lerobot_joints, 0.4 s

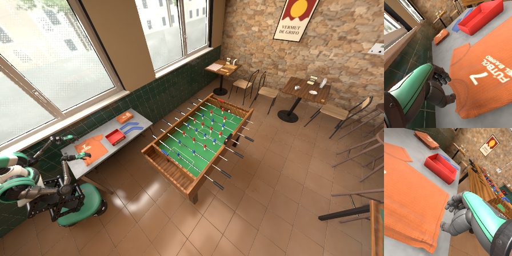R joints 40 22 -54 116 1 -90 56, 490 -20 94, 16 0 -99, 99 0 16, 35, tips 15 22 124, 21 71 125, 4 72 125, -13 72 121, -27 74 109. L joints -2 38 18 118 39 -68 4, 481 389 93, 15 0 -99, -99 0 -15, 35, tips 15 -22 124, 21 -72 125, 4 -71 126, -12 -72 122, -28 -74 109. Torso joints 247. Base. Camera 780 -1571 1436, 48 47 -74, 65 -76 -6
{"right_j1.pos": 39.6, "right_j2.pos": 22.0, "right_j3.pos": -53.6, "right_j4.pos": 115.9, "right_j5.pos": 1.4, "right_j6.pos": -90.2, "right_j7.pos": 56.4, "right_grip.pos": 36, "right_thumb_x.pos": 14.9, "right_thumb_y.pos": 21.7, "right_thumb_z.pos": 124.2, "right_index_x.pos": 21.1, "right_index_y.pos": 71.4, "right_index_z.pos": 125.4, "right_middle_x.pos": 3.9, "right_middle_y.pos": 71.7, "right_middle_z.pos": 124.8, "right_ring_x.pos": -13.0, "right_ring_y.pos": 71.8, "right_ring_z.pos": 121.2, "right_little_x.pos": -27.2, "right_little_y.pos": 73.7, "right_little_z.pos": 109.0, "left_j1.pos": -1.7, "left_j2.pos": 37.7, "left_j3.pos": 18.0, "left_j4.pos": 117.8, "left_j5.pos": 39.4, "left_j6.pos": -68.0, "left_j7.pos": 4.3, "left_grip.pos": 36, "left_thumb_x.pos": 15.0, "left_thumb_y.pos": -21.7, "left_thumb_z.pos": 124.3, "left_index_x.pos": 20.8, "left_index_y.pos": -71.5, "left_index_z.pos": 125.2, "left_middle_x.pos": 4.2, "left_middle_y.pos": -71.2, "left_middle_z.pos": 125.6, "left_ring_x.pos": -12.3, "left_ring_y.pos": -71.8, "left_ring_z.pos": 121.8, "left_little_x.pos": -27.8, "left_little_y.pos": -73.8, "left_little_z.pos": 109.1, "t1.pos": 246.8, "forward.pos": 0.0, "left.pos": 0.0, "turn_left.pos": 0.0}

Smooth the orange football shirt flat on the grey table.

{"right_j1.pos": 48.1, "right_j2.pos": 16.3, "right_j3.pos": -49.8, "right_j4.pos": 98.0, "right_j5.pos": 11.2, "right_j6.pos": -85.7, "right_j7.pos": 49.9, "right_grip.pos": 36, "right_thumb_x.pos": 15.1, "right_thumb_y.pos": 21.1, "right_thumb_z.pos": 123.9, "right_index_x.pos": 20.9, "right_index_y.pos": 71.0, "right_index_z.pos": 125.5, "right_middle_x.pos": 3.9, "right_middle_y.pos": 71.8, "right_middle_z.pos": 124.6, "right_ring_x.pos": -13.0, "right_ring_y.pos": 71.8, "right_ring_z.pos": 121.2, "right_little_x.pos": -27.1, "right_little_y.pos": 73.7, "right_little_z.pos": 109.0, "left_j1.pos": 20.0, "left_j2.pos": 39.6, "left_j3.pos": 3.1, "left_j4.pos": 99.8, "left_j5.pos": 37.8, "left_j6.pos": -72.7, "left_j7.pos": 4.5, "left_grip.pos": 36, "left_thumb_x.pos": 14.9, "left_thumb_y.pos": -21.0, "left_thumb_z.pos": 124.3, "left_index_x.pos": 20.8, "left_index_y.pos": -71.5, "left_index_z.pos": 125.2, "left_middle_x.pos": 4.2, "left_middle_y.pos": -71.2, "left_middle_z.pos": 125.6, "left_ring_x.pos": -12.9, "left_ring_y.pos": -71.8, "left_ring_z.pos": 121.7, "left_little_x.pos": -27.8, "left_little_y.pos": -73.9, "left_little_z.pos": 109.0, "t1.pos": 247.0, "forward.pos": 0.1, "left.pos": 0.1, "turn_left.pos": 0.0}
